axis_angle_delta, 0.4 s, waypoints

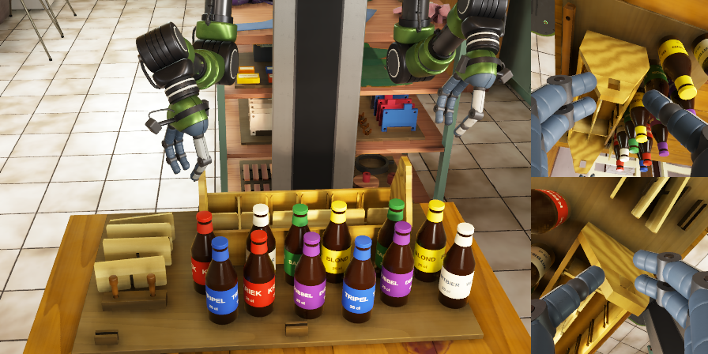R 563 -240 969, -2 -6 -100, -65 -76 6, 24, tips 0 -21 146, 12 20 147, -12 20 146. L 451 271 1033, 10 -29 -95, 94 34 0, 38, tips 0 28 145, 12 -27 146, -12 -27 146. Base. Camera 1645 1 1599, -86 -7 -51, -8 100 0

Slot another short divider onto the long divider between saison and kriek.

right position: 4.1 -8.5 -6.8; rotation: -0.01 -0.10 -1.00 29.8; gripper: 2.4; thumb: 0.0 0.0 0.0; index: 0.0 0.0 0.0; middle: 0.0 0.0 0.0
left position: 0.0 0.0 0.0; gripper: 3.9; thumb: 0.0 0.0 0.0; index: 0.0 -0.1 0.0; middle: 0.0 -0.1 0.0
base: 0.0 0.0 0.0
